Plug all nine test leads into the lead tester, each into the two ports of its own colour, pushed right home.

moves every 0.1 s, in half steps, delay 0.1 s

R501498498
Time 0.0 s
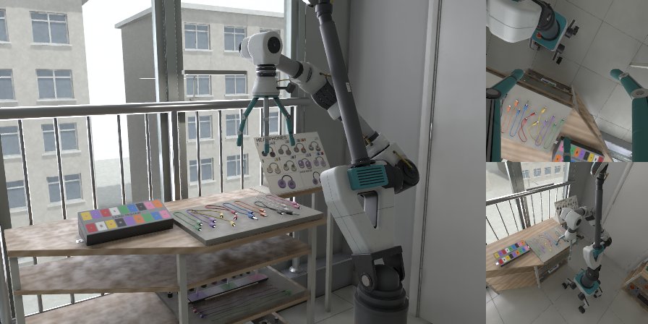C511 R518544557500600500412500453175t500404700i583548700m417548700e576506616

B501503502
B503510507
B507521513
B510533520
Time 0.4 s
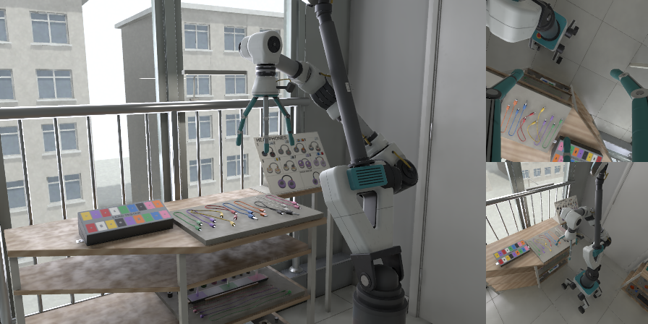C511 R517544556499600499412499452175t500404700i583548700m417548700e574506615

B513543526
B516551532
B518557536
B519561539
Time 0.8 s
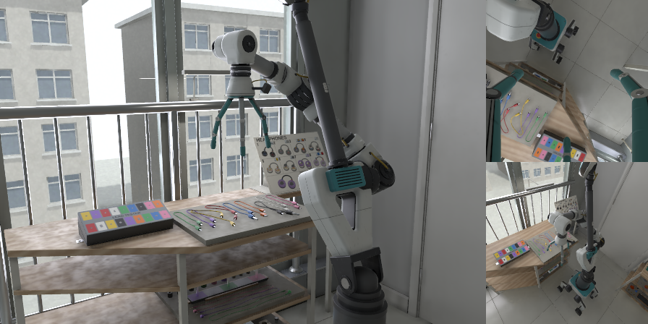C511 R496544544500600499416500445175t500404700i583548700m417548700e552506608

B519564541
B519566542
B519566542
B519564541
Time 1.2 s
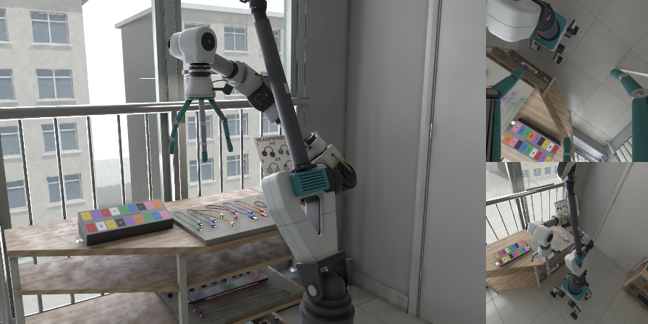C511 R469545525500600500423500436175t500404700i583548700m417548700e518506595

B518559538
B516553534
B514545529
B512537524
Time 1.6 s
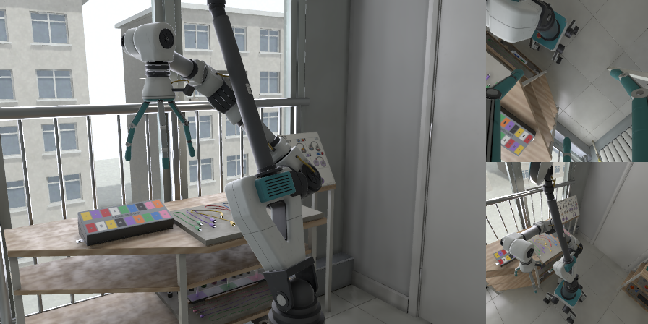C511 R445545502500600500431500427175t500404700i583548700m417548700e482506577

B509527517
B505516510
hold
hold
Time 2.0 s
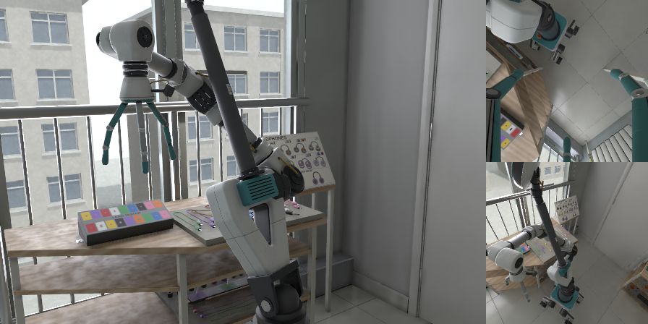C511 R439545495501600500434500425175t500404700i583548700m417548700e473505573

hold
hold
hold
hold
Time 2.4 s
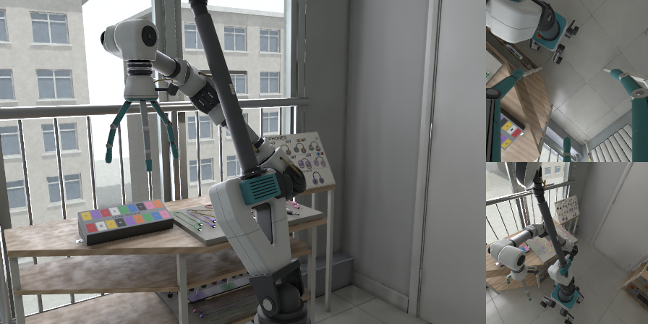C511 R440544497500600499434500425175t500404700i583548700m417548700e474506572

hold
hold
hold
hold
R501500498
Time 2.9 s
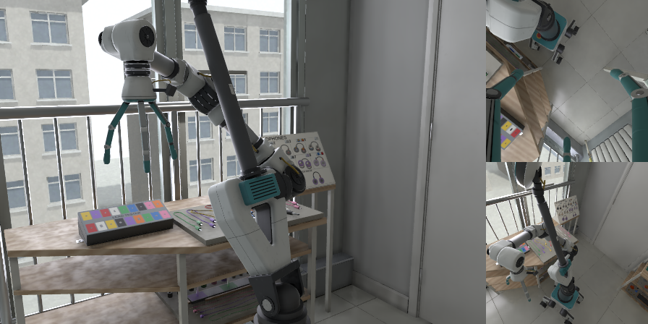C511 R439544496500600500434500425175t500404700i583548700m417548700e473506571

hold
Re497496508
hold
R503498499e498486511
Re499484513
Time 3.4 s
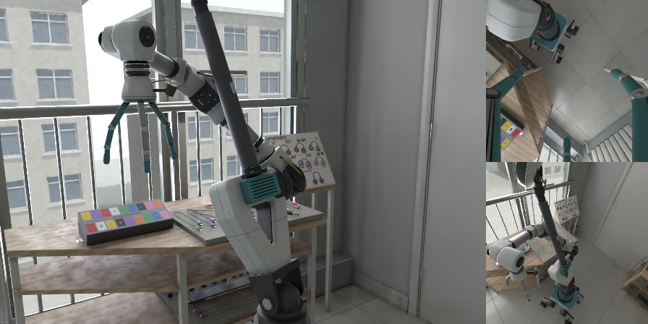C511 R439545496500600500434500425175t500404700i583548700m417548700e473505572

Re499480513
Re500478514
R500500500e500476514
Re500472514
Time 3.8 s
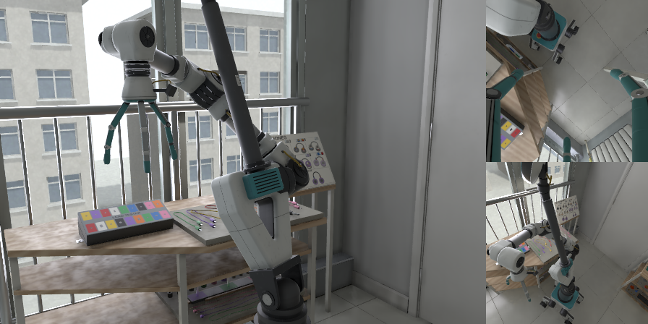C511 R439545496500600500434500425175t500404700i583548700m417548700e474502573

Re502470515
Re503466514
Re503466514
Re504464512
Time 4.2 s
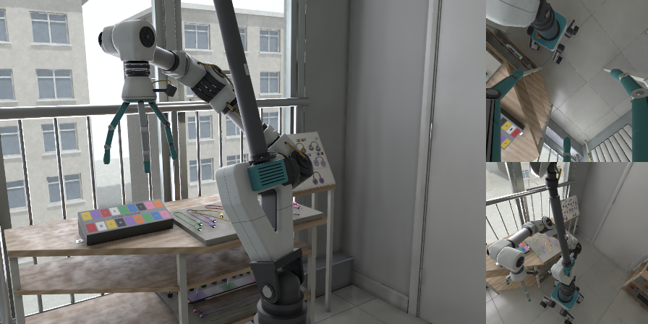C511 R439545496500600500434500425175t500404700i583548700m417548700e474497575

Re503464511
Re504462512
Re503462511
R503500499e504460509
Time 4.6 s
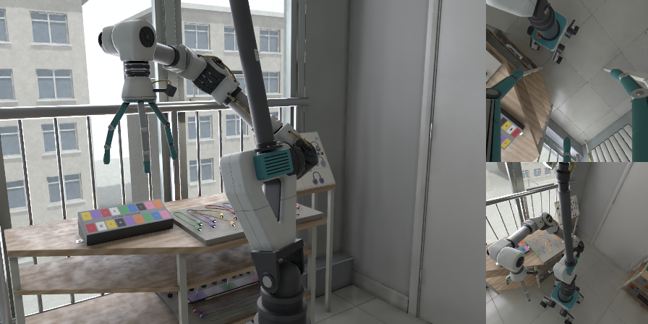C511 R439545496500600500434500425175t500404700i583548700m417548700e475490576

Re504460509
Re505460508
Re503462507
Re502462504
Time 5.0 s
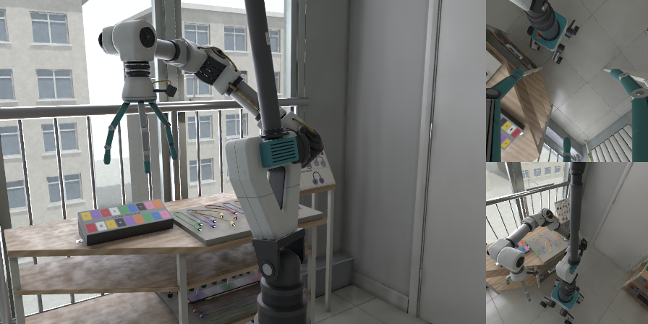C511 R440545496500600500434500425175t500404700i583548700m417548700e476483577

R501498498e502462504
Re502462504
Re501464503
Re501464503
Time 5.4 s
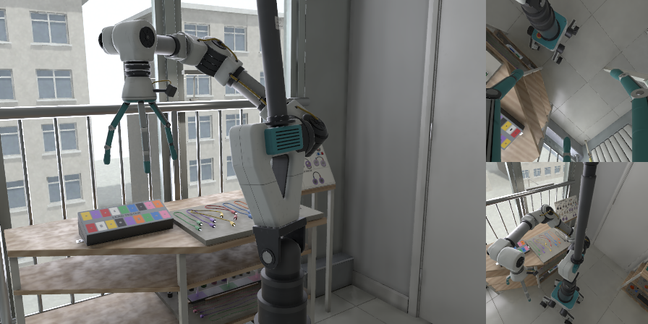C511 R440545496500600500434500425175t500404700i583548700m417548700e477477577

Re501464503
Re499464502
Re499464502
Re497464501
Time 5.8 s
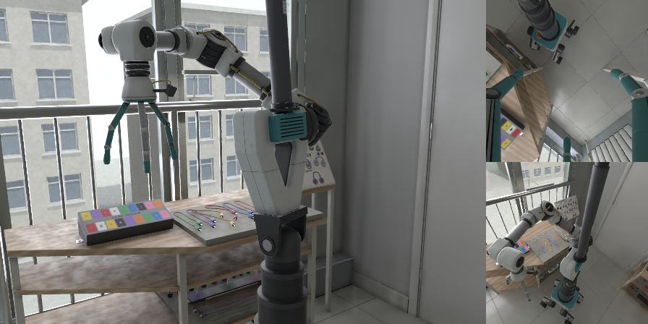C511 R439545496500600500434500425175t500404700i583548700m417548700e477471577

Re497468501
Re497472501
R501498498e497478501
Re497482501
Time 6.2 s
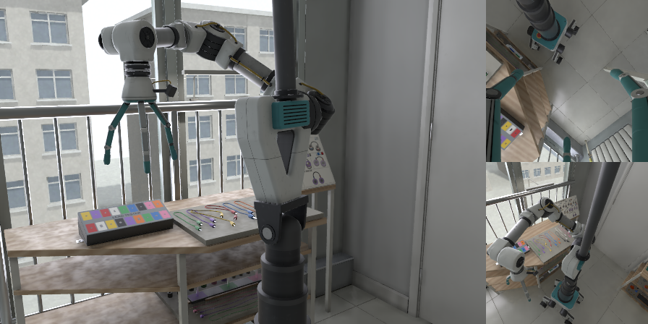C511 R440545496500600500434500425175t500404700i583548700m417548700e476465577

hold
R504496498e500488500
Re500490500
hold
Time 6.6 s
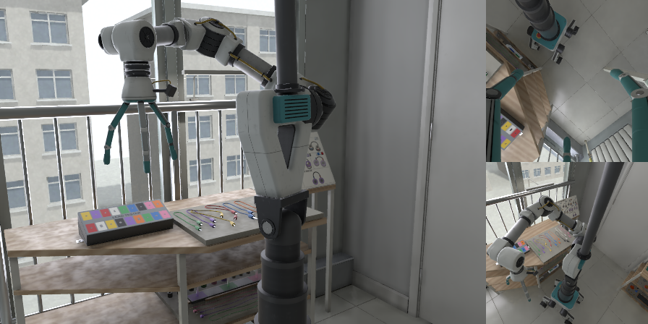C511 R439545496500600500434500425175t500404700i583548700m417548700e476463577

hold
R501498498
hold
hold
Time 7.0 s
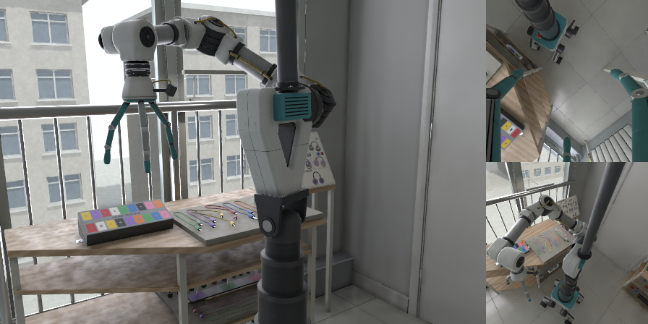C511 R440545496500600500434500425175t500404700i583548700m417548700e476462577

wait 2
R500498500500502500500
R499498502500504500500
R497498505500510500500
R496496510500516500500
R494496513498524499500
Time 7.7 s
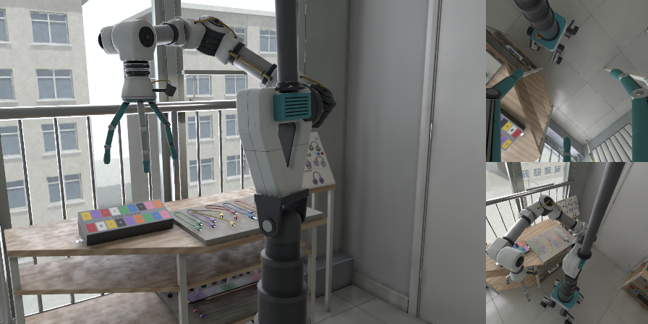C511 R439545496500600500432500426175t500404700i583548700m417548700e476462577

R491496518498530499500e499506521
R488498523498536499500e499510525
R486498527497542498500e499510528
R484500530497548498500e501510529
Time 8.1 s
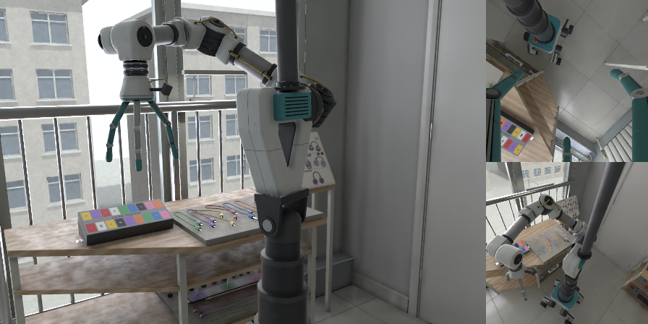C511 R438544499501600498422500438175t500404700i583548700m417548700e476462580

R482498533498556496500e504508531
R480500539498562496500e503510533
R478502543498566496500e504512535
R478502547499572494500e505514541
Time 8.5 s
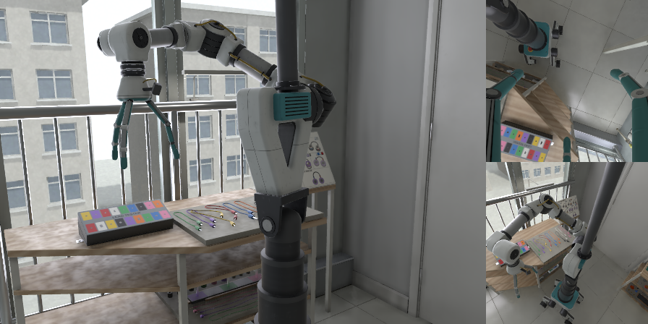C511 R435544505502600496407501463175t500404700i583548700m417548700e477463584

R477504552497578493500e506516544
R477506556498582492500e508518547
R476508561498586492500e510518549
R479510565499592490500e512520552
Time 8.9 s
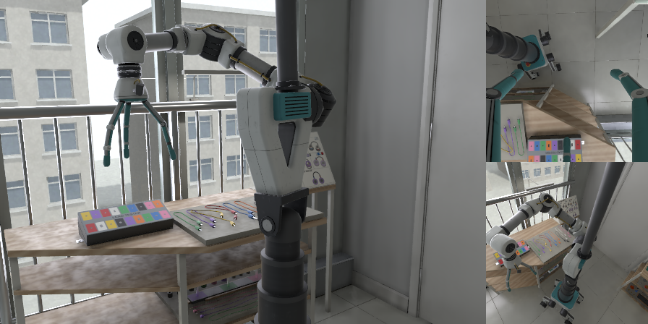C511 R431545513504600494400504505175t500404700i583548700m417548700e478466591

R479512567497596489500e512522552
R480514570498600487500e511526554
R481518576500602486500e512526552
R483520577501606484500e514528553
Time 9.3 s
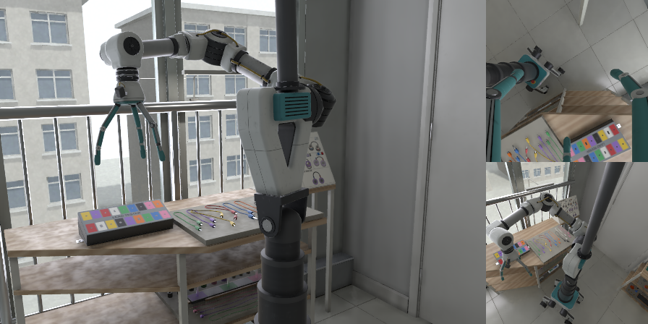C511 R427547524505599490417510555175t500404700i583548700m417548700e480469600

R485526580502610482500e517530556
R487528581501612479500e517532556
R490530584502614478500e520532555
R494534586503614476500e520536555
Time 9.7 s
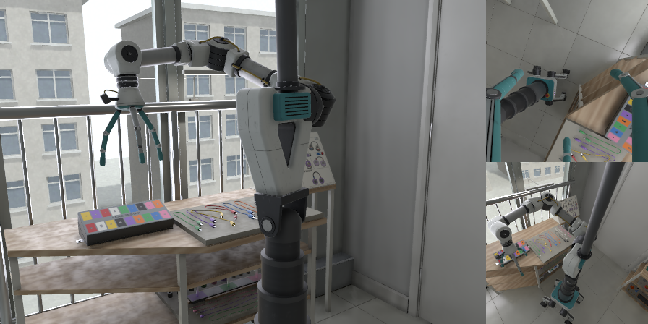C511 R424551537508599486465516592175t500404700i583548700m417548700e482473609

R497538585506616475500e523536554
R500540587507616474500e524536553
R503542586508616472500e527536552
R508546585507616469500e528536550
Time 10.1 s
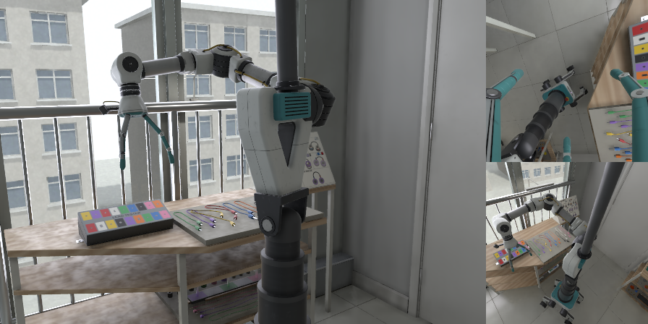C511 R423557551512598482531514594175t500404700i583548700m417548700e486479618

R512548583508616468500e529542551
R515550582509616466500e527544547
R519552583511614464500e530544547
R522552582512612465500e532538543
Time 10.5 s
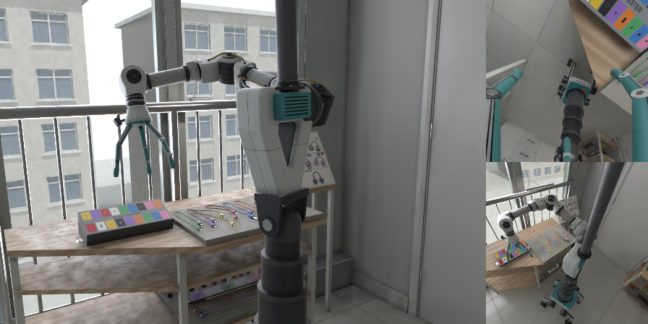C511 R425565565515596477583500556175t500404700i583548700m417548700e491485626

R527554578513610464500e533538542
R529554575513608464500e536536541
R531554571514604462500e533538537
R533554568514602462500e535540538
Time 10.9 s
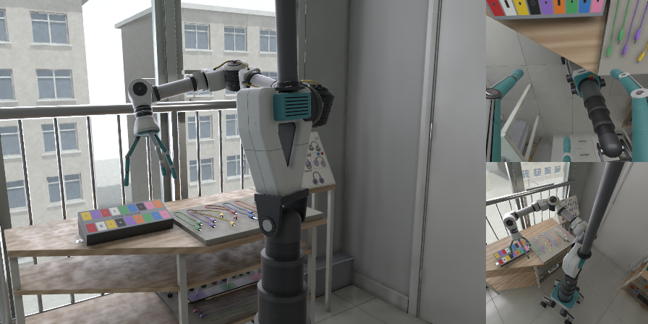C511 R429574578519594472598479496175t500404700i583548700m417548700e496491633

R537554565514598462500e535542534
R539552562514594462500e533540534
R542554557514590462500e533538530
R540550553514586462500e535534527
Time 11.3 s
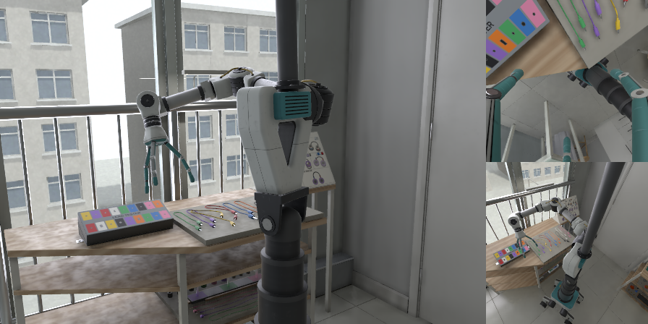C511 R435583589522592468573462443175t500404700i583548700m417548700e502497639

R540548549513580464500e532532525
R541546544515576465500e533532523
R540542541514572466500
R540540539514566466500
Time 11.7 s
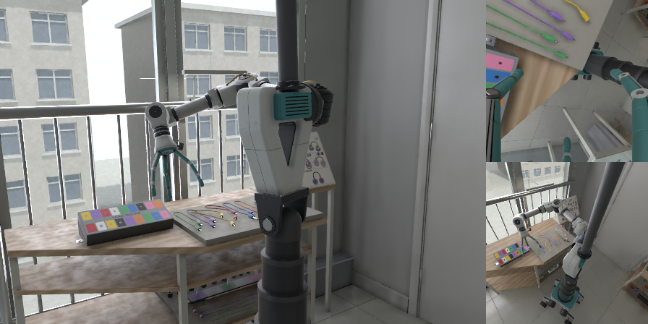C511 R442591598525590463531457415175t500404700i583548700m417548700e508502644

R537536535512560470500e525524516
R535534531511554471500e522524514
R533530527511550474500e522526514
R533528523510544476500
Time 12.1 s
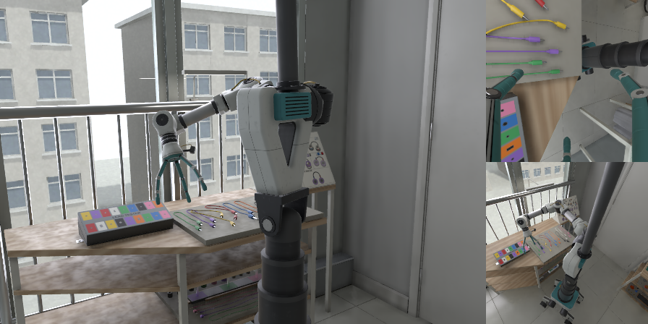C511 R448598604527588460491461408175t500404700i583548700m417548700e512506647

R529522518508538479500
R524520515507532481500
R520516513507528485500
R515512510506522487500
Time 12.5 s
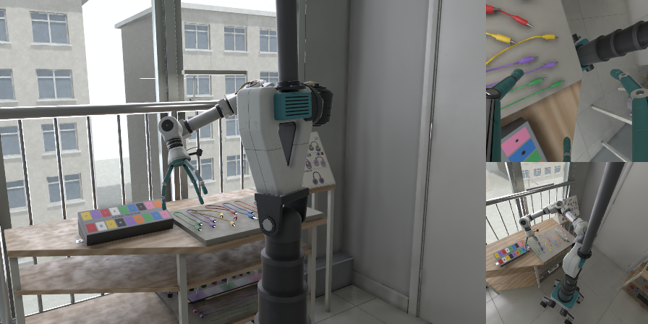C511 R453602608529586458465469412175t500404700i583548700m417548700e515508648

R511508505505516492500
R508504503503510495500
hold
hold
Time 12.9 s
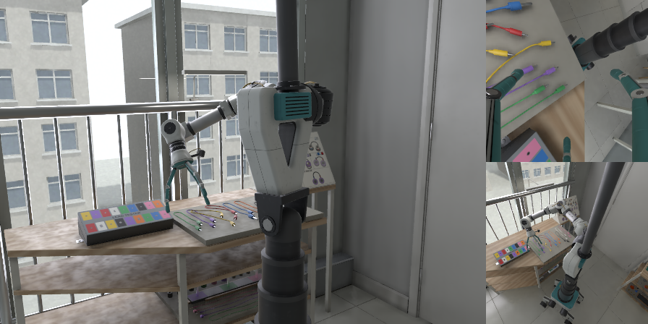C511 R455604610529586458454474415175t500404700i583548700m417548700e517509649

hold
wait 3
R500496493
hold
hold
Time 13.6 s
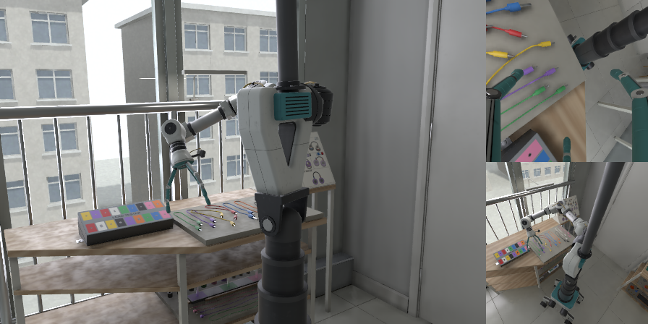C511 R455604610529586457453474416175t500404700i583548700m417548700e517509649

hold
hold
R499504497495500497500t500505500i496498500m504498500
R499512497490500494500t500510500i491495500m509495500
R500534496482500487500t500512500i490494500m510494500
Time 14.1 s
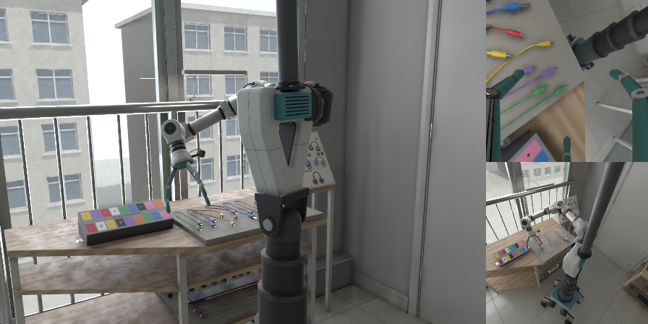C511 R455604609530585456453473416173t500407700i580546700m420546700e517509649

R501554494477500484500t500511500i491495500m509495500
R503568492477500484500t500511500i491495500m509495500
R504568493480500487500t500511500i491495500m509495500
R504552493t500511500i491495500m509495500
